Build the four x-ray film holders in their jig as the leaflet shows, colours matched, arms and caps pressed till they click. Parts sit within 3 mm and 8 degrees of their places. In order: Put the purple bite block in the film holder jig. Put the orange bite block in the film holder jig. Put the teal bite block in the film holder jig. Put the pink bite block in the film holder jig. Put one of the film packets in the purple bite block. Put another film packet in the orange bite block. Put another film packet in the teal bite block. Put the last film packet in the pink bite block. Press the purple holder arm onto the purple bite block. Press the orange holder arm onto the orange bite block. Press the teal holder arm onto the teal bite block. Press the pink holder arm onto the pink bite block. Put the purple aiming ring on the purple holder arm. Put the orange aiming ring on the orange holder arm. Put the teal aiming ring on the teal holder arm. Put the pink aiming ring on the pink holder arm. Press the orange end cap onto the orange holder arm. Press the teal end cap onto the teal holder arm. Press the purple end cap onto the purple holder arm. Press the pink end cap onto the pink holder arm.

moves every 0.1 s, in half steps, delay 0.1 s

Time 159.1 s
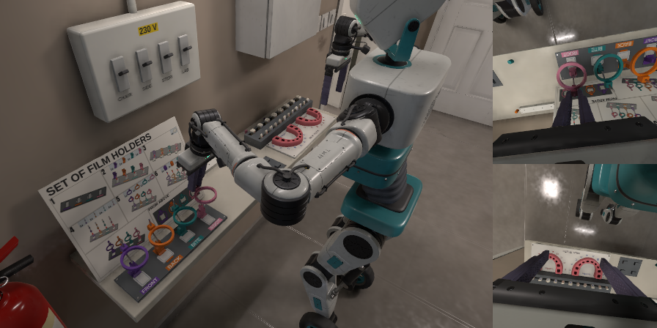C539 R589645537500600500441500419128e643593587 L466668427478596517440500420015e522602354

L500514500
L500506500
hold
hold
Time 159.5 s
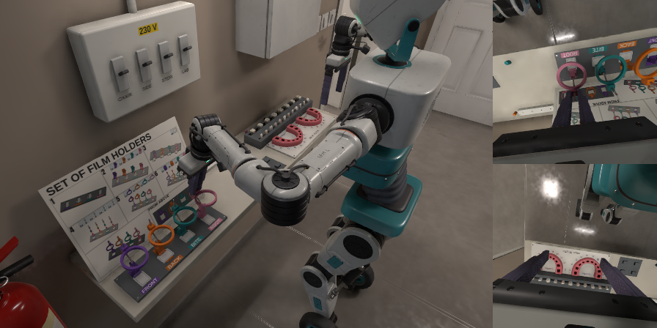C539 R589645537500600500441500419128e643593587 L466670427478596517440500420015e522603354

hold
hold
L500500500500500500510
hold
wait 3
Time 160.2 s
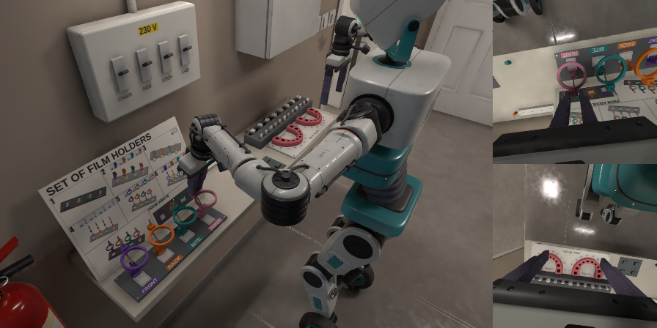C539 R589645537500600500441500419128e643593587 L466670427478596517440500420025e522603354

hold
hold
L500490500
L500476500
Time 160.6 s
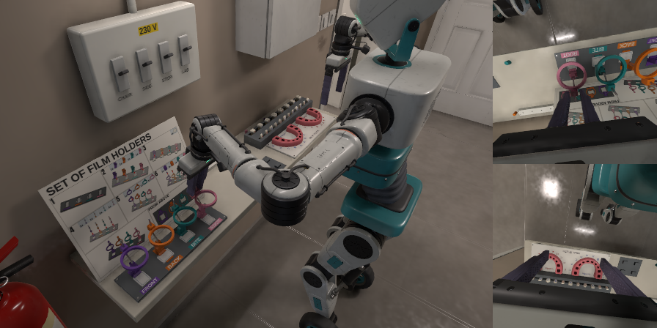C539 R589645537500600500441500419128e643593587 L466669427478596517440500420025e522603354

L500452500
L501430502500498500500
L511436526499490498500
L524462560499480498500
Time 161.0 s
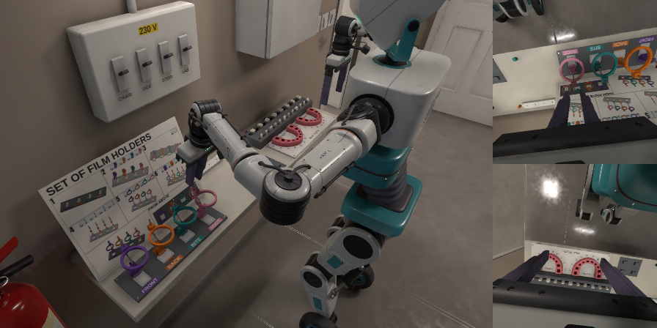C539 R589645537500600500441500419128e643593587 L467657429478596516442501418025e521603355

L530490584499474498500
L535512593499474498500e439524575
L535530593498474497500
L534540591499474498500
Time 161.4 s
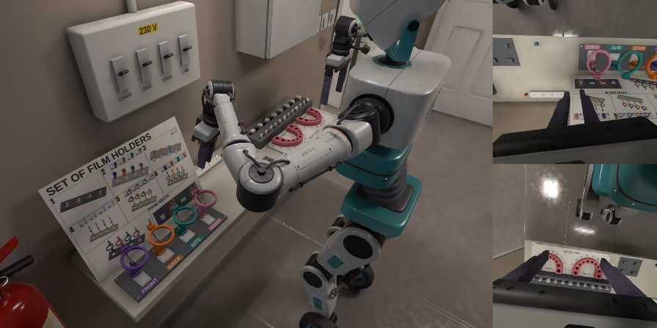C539 R589645537500600500441500419128e643593587 L474658449476597511459500409025e508608370

L531546589499474498500
L526546589501474497500
L521548592501474497500
L516548590499474498497
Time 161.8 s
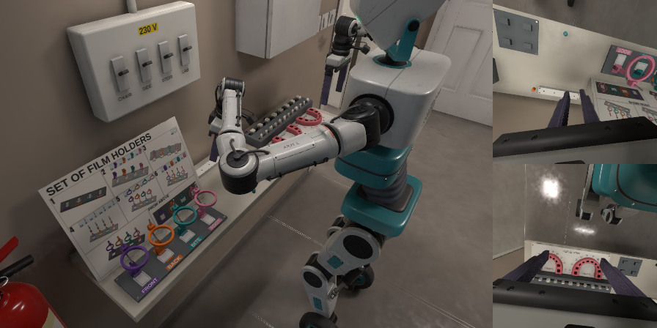C539 R589645537500600500441500419128e643593587 L479669468477597505478500402025e500617391

L510548593502474499500e486526603
L509548594502476499500e493520599
L508546593502476499500e502524598
L509546592502476499500e511528598
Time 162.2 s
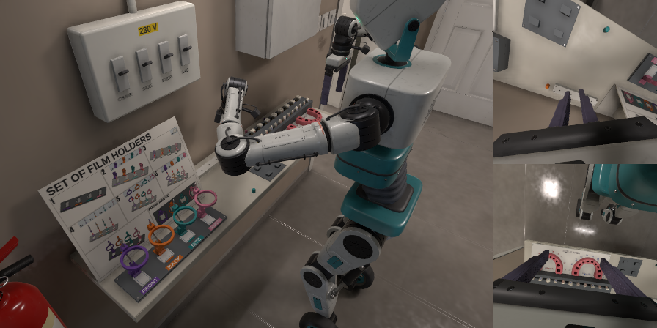C539 R589645537500600500441500419128e643593587 L481679489478597500498499400022e498622414

L508546590502476499500e517522597
L507544584502478499500
L505538560502484499500
L501534530503492501500
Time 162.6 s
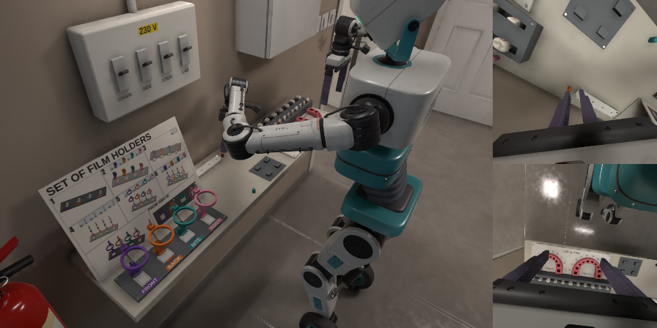C539 R589645537500600500441500419128e643593587 L483689506480598496514499401022e502626434

L499520510
L499508503
hold
hold
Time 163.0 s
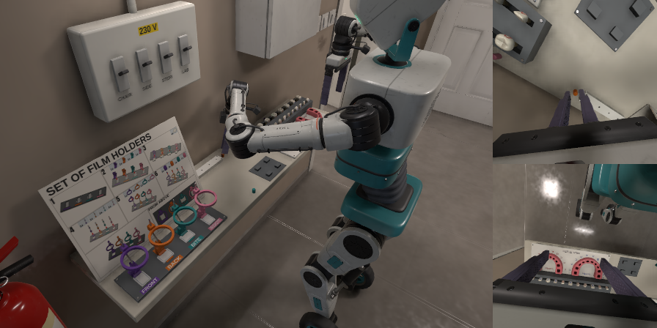C539 R589645537500600500441500419128e643593587 L483691507479598497515500401022e503628434

L499510498
L501522497
L501526497
L500522500
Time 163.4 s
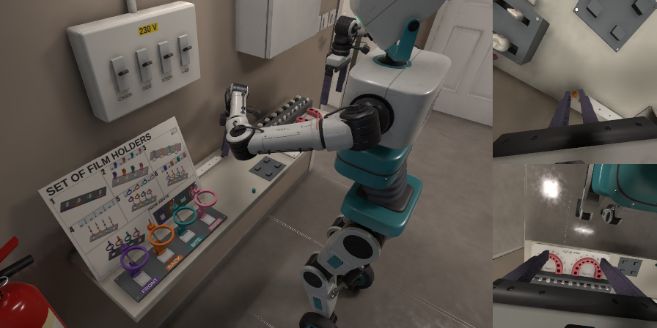C539 R589645537500600500441500419128e643593587 L483695507479598497515500401022e503629434

L501514502
hold
hold
L499500498500500500478
hold
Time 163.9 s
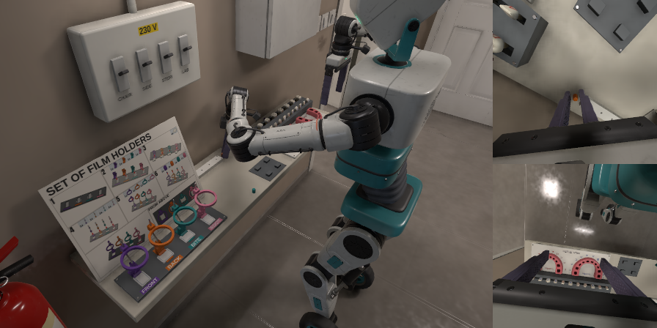C539 R589645537500600500441500419128e643593587 L483697507479598497515500401022e504630434

hold
hold
hold
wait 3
L499486498
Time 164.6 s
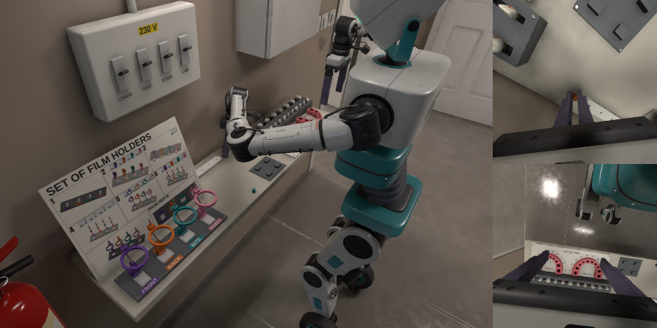C539 R589645537500600500441500419128e643593587 L483697507479598497515500401012e504630434

L500470493500502500500
L498450473500508500500
L496436454500512500500
L494424441499514498500e475464438
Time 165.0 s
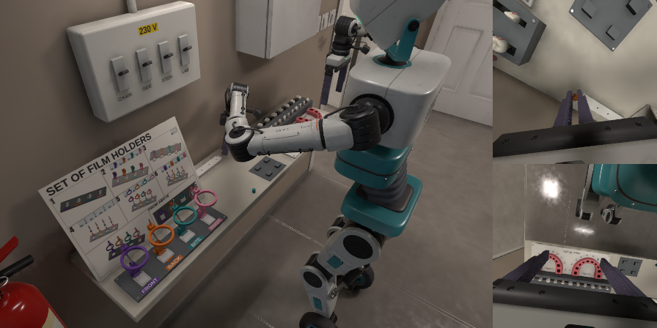C539 R589646537500600500441500419128e643593587 L483689503478598498511501401012e501627427

L495418436499516498500e477456437
L495418436497516499500
L495418436497516499500
L493422432499516498500
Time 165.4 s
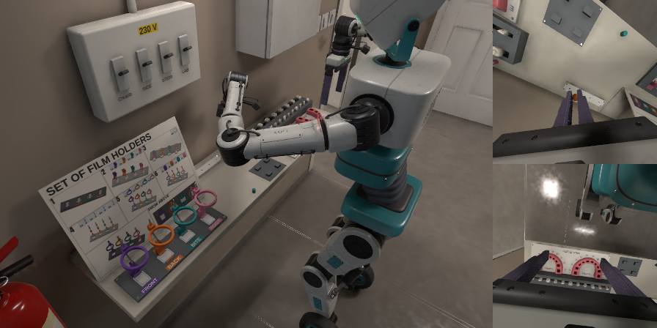C539 R589645537500600500441500419128e643593587 L482671489478598501499501400012e497618413

L493426428499516498500e494448427
L493444416497516499500e502452416
L491464408497516499500e512472410
L482484402499518498500e523486401
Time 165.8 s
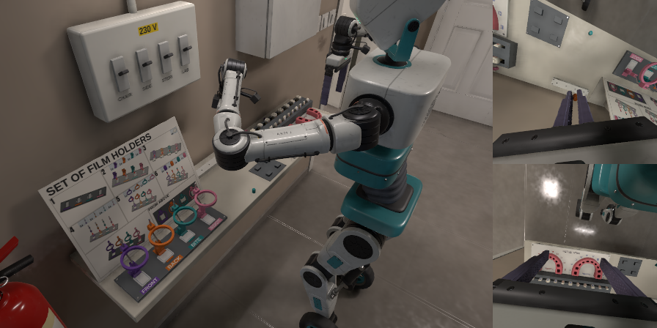C539 R589645537500600500441500419128e643593587 L480657472478598503487500401012e498610395

L472496400499518498500e532490400
L463500404499516498500e536488407
L457500407500514500500e542486413
L453500407500514500500
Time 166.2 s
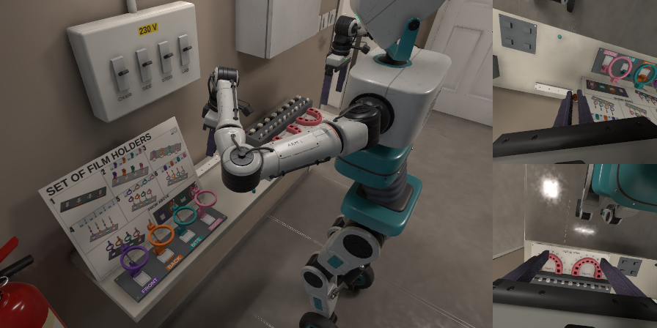C539 R589646537500600500441500419128e643593587 L474656451480598506474501403012e506607374

L451500408498516501500
L451502408498516501500
L453500407498516501500
L453498407498516501500
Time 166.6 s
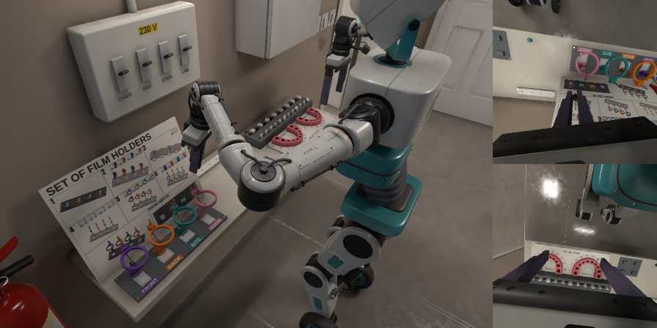C539 R589646537500600500441500419128e643593587 L463656431480598508463500407012e515604360

L451500408500516500500
L451500408500516500500
L451500408498516501500
L454500409498516501500
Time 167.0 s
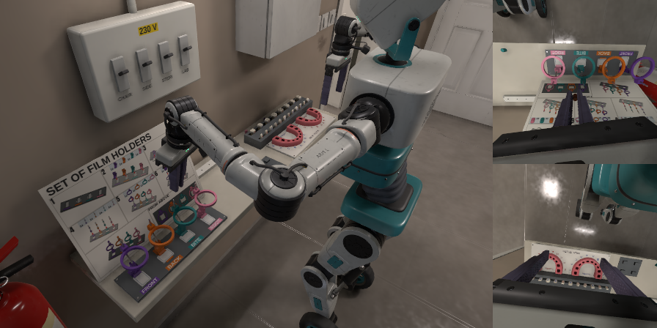C539 R589645537500600500441500419128e643593587 L453656410482598511451501413012e522601354

L455500411498516501500
L459504422499514503500
L468510440499510503500
L483516466
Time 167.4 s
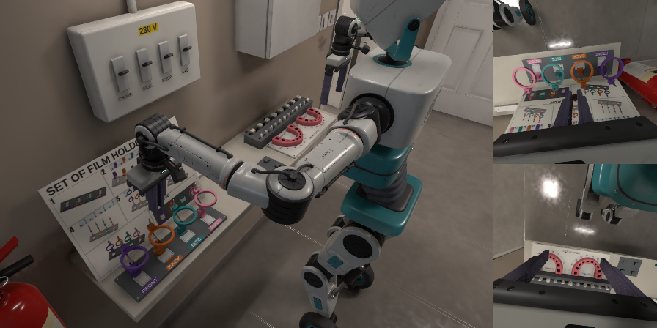C539 R589645537500600500441500419128e643593587 L444657392483598513442501419012e523601353

L494518490
L500512500
hold
hold
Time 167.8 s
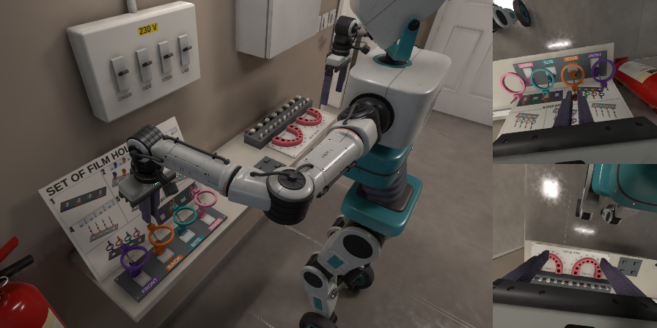C539 R589645537500600500441500419128e643593587 L443659390482598512441500419012e524601353

hold
L498504501502502499500
L498508501
L500512500
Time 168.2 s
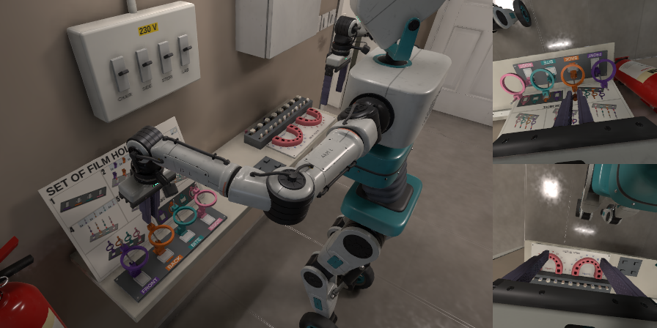C539 R589645537500600500441500419128e643593587 L442660390483598513441500420012e523601353

L500512500
hold
hold
hold
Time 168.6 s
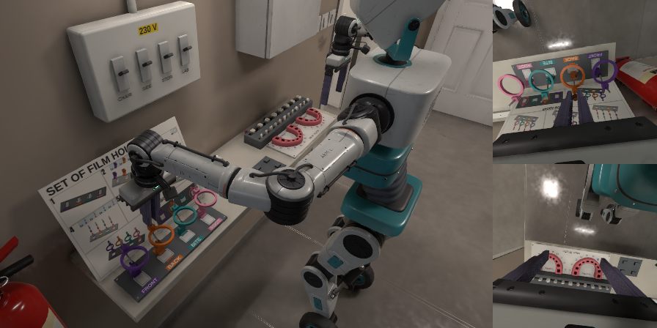C539 R589645537500600500441500419128e643593587 L442662390483598513440500420012e524601353

L500506500
L500512500
L500516500
L502518499
L502518499
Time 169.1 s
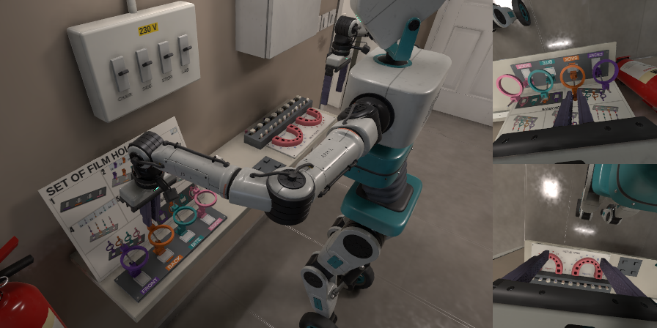C539 R589645537500600500441500419128e643593587 L442663390482597514441500420012e524601352

L501516497498500497500
hold
hold
L502512499
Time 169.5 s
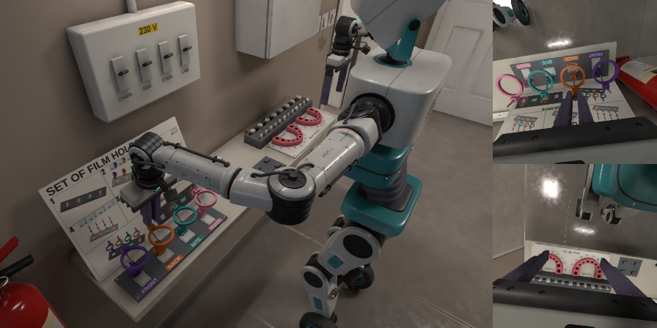C539 R590646537500600500441500419128e643593587 L442663390482597514441500420012e524601352

L502506499
L502500499
L500496500
L500496500
hold
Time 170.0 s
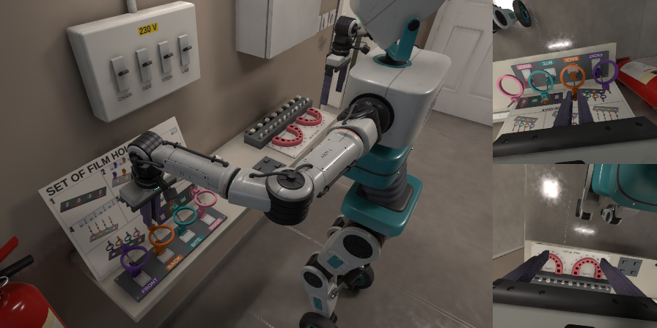C539 R589645537500600500441500419128e643593587 L442663390483598513441501420012e523601353

hold
hold
L500502500
L500504500500500500510
hold
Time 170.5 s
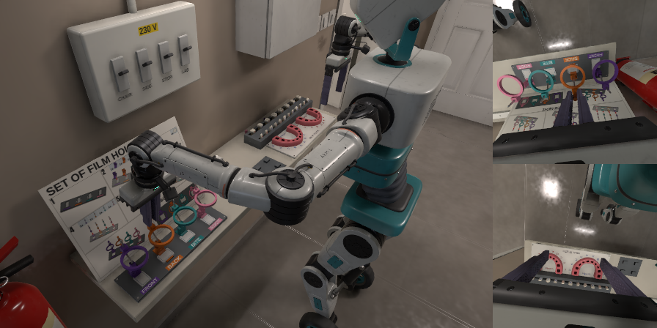C539 R589645537500600500441500419128e643593587 L442663390483598513441501420012e523601353

hold
hold
hold
hold
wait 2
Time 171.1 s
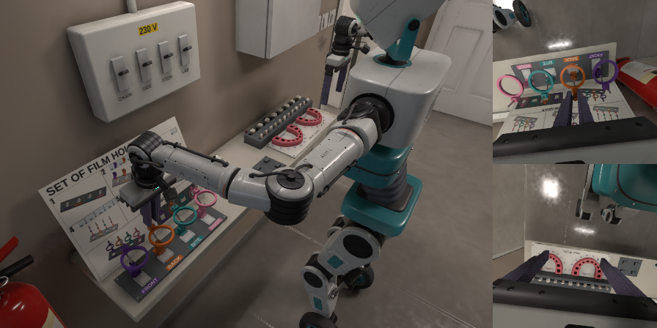C539 R589645537500600500441500419128e643593587 L442663390483598513441501420022e523601353

L500498500
L500486500
L502474503
L521472520498500497500
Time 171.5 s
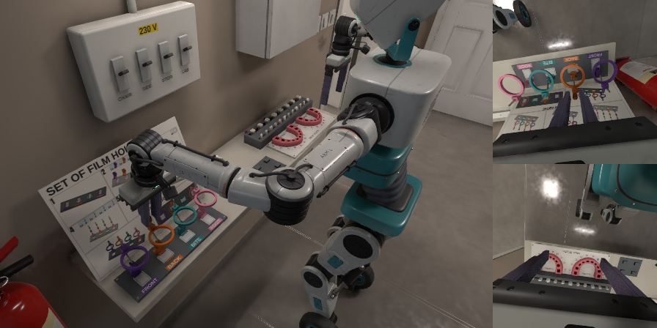C539 R589645537500600500441500419128e643593587 L443660390483598513441501420022e523601353

L544474539494500494500
L562484554493500492500
L572496564492500491500
L577502569494500490500
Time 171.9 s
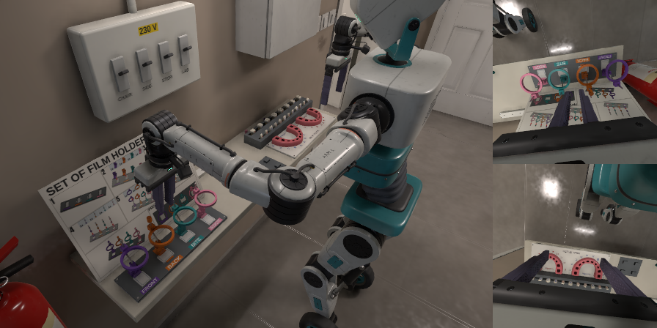C539 R589645537500600500441500419128e643593587 L455656401488599508441499420022e524600352

L578502570494500490500
L578500570495500491500
L576500571498500492500
L576502571499500494500
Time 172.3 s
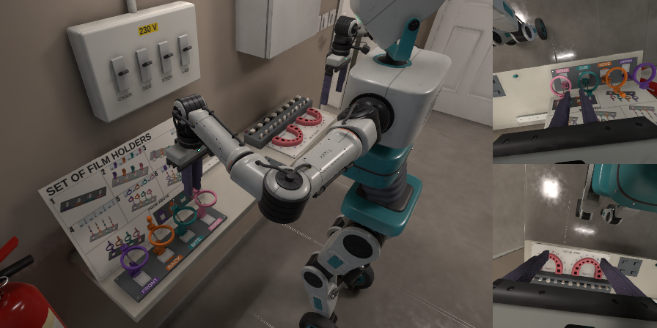C539 R589645537500600500441500419128e643593587 L471656416493600504441499419022e521602355

L576502571499500494500
L575508570497500495500
L573516571e468514532
L570534565500500496500e471512533
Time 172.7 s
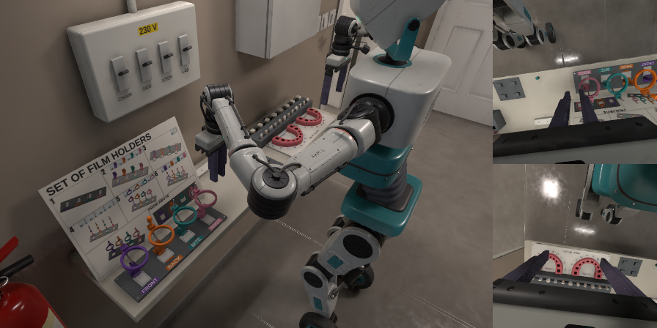C539 R589646537500600500441500419128e643593587 L488658432495600502441499419022e515605361

L563550561500500496500
L556564553500500496500
L552572550500502496500
L553576548
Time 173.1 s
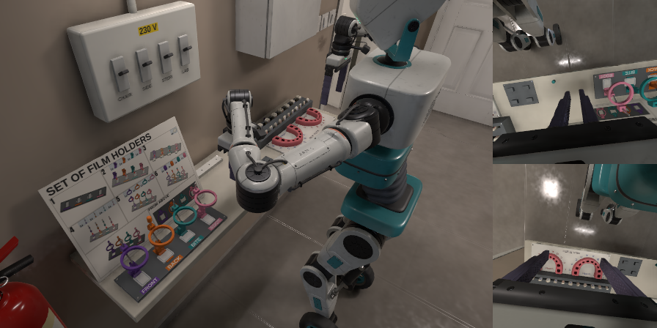C539 R589645537500600500441500419128e643593587 L501672444498600501441500419022e509610369

L552576546499500498500
L548570544
L542564540499500498500
L527550526
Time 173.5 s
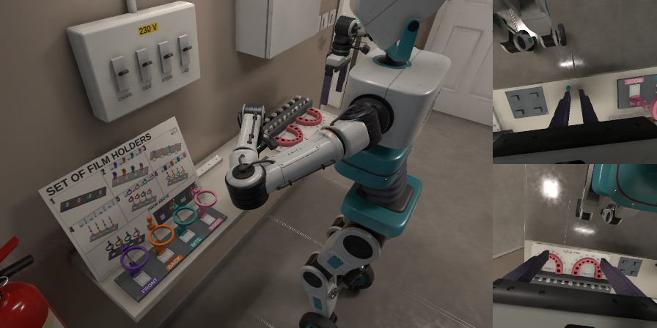C539 R589645537500600500441500419128e643593587 L511687454499600500441499419022e505619379

L510534510
L501518502502500499500
hold
hold
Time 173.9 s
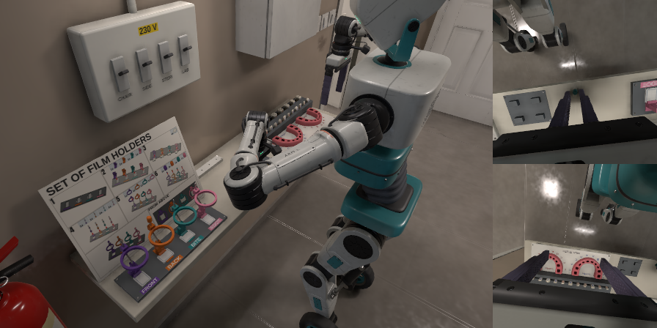C539 R589645537500600500441500419128e643593587 L513692455500600500441500419022e505622380

hold
L500510500
L500522500
L500526500
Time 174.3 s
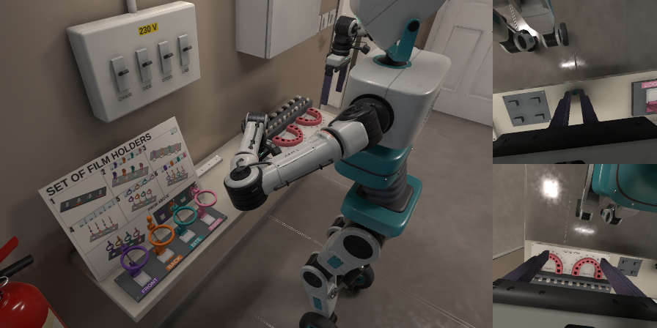C539 R589645537500600500441500419128e643593587 L512694455500600500441500419022e505623380

L500522500
L500512500
L500504500
hold
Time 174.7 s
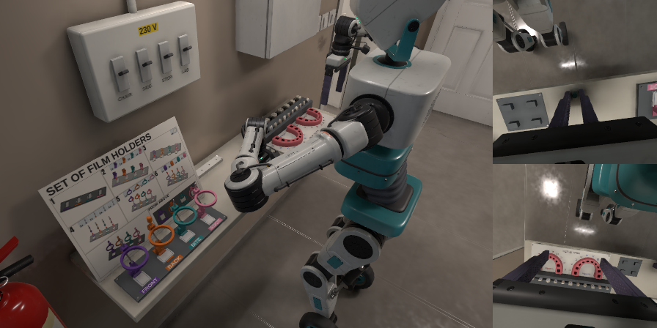C539 R589645537500600500441500419128e643593587 L513697455500600500441500419022e506624380

L500500500500500500478
hold
hold
hold
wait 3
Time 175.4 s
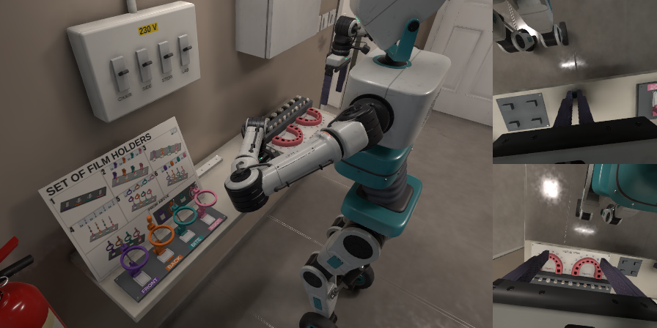C539 R589645537500600500441500419128e643593587 L512697455500600500441500419012e506624380

hold
L499486498
L498470492
L494454469
L486440444
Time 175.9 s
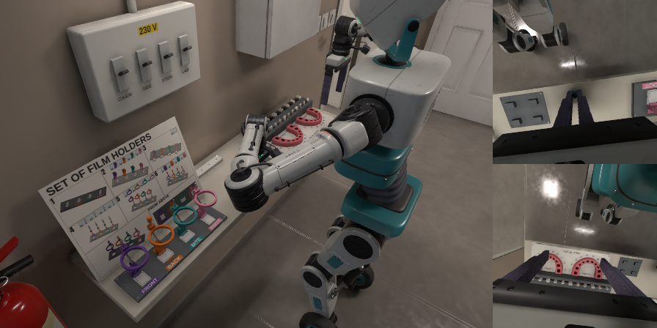C539 R589646537500600500441500419128e643593587 L512691452500600500441500419012e506620377

L475432433
L466428434
L452428442
L440430452
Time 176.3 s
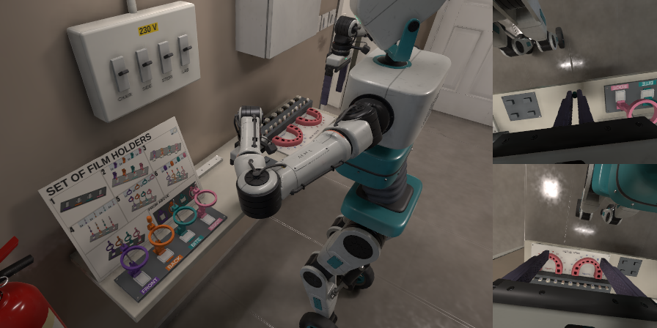C539 R589645537500600500441500419128e643593587 L504676438500600501441501419012e513609363

L424444454
L416460452
L411476450
L407484448
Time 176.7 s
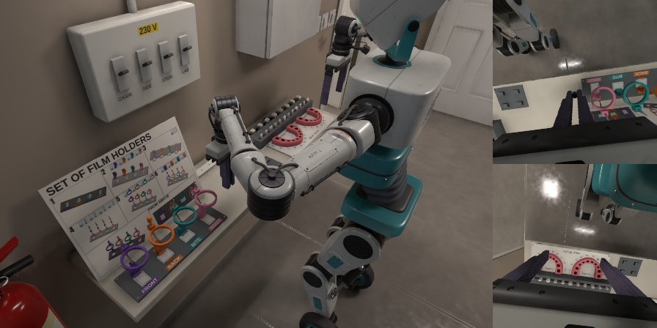C539 R589645537500600500441500419128e643593587 L487666428501600501441501420012e517606359

L410484448
L410478448499502503500
L410472448
L412470452e482498517
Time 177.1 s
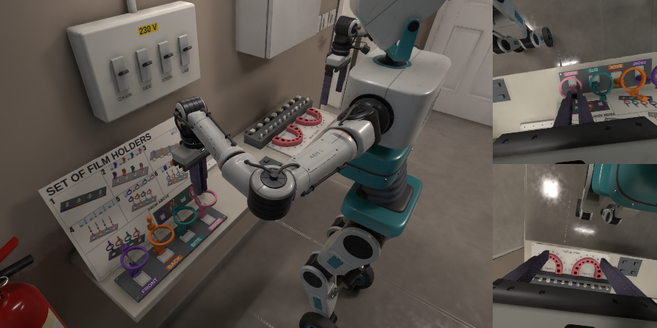C539 R589645537500600500441500419128e643593587 L470662417501600501440501420012e517605359

L424476456e481500523
L439486466e482500520
L463504480
L487514494
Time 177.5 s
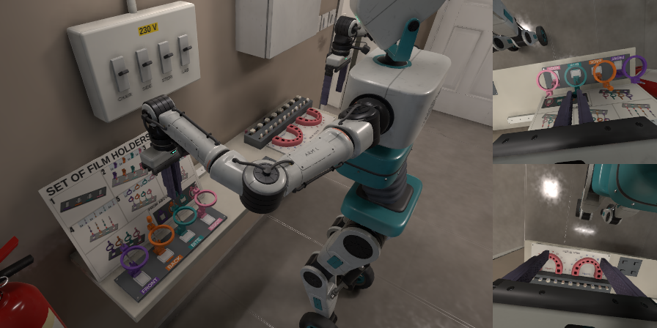C539 R589646537500600500441500419128e643593587 L454658409501600501440501420012e513605364

L499512498
L500504500
hold
hold
L500504500
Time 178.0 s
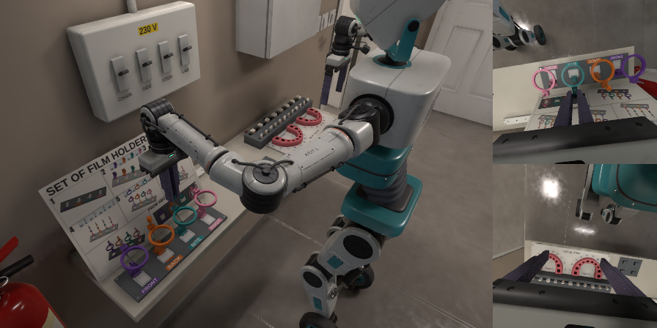C539 R589645537500600500441500419128e643593587 L454660408500600500440500420012e513606363

L500510500
L500512500
L500512500
hold
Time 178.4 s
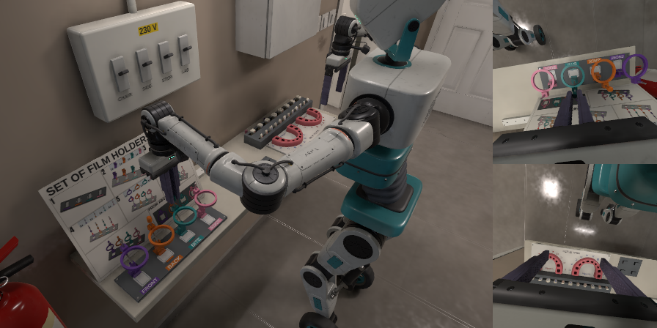C539 R589645537500600500441500419128e643593587 L454662408500600500440500420012e513606363

hold
hold
L500506500
L500514500
L500516500
